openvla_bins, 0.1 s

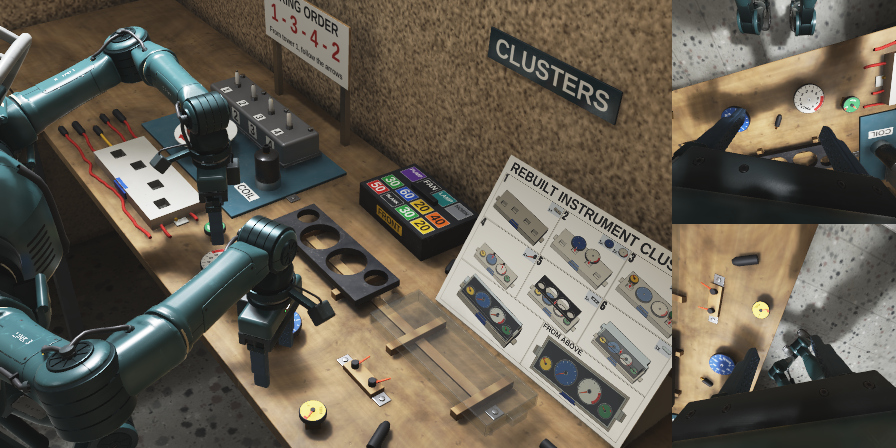R -88 191 1179, 0 79 61, -36 57 -74, 72. L -207 -10 1444, 0 79 61, -12 -60 79, 103. Base. Camera 1049, 0 -79 -61

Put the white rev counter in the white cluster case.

140 136 143 128 144 141 158 124 133 148 128 134 132 233 128 128 128
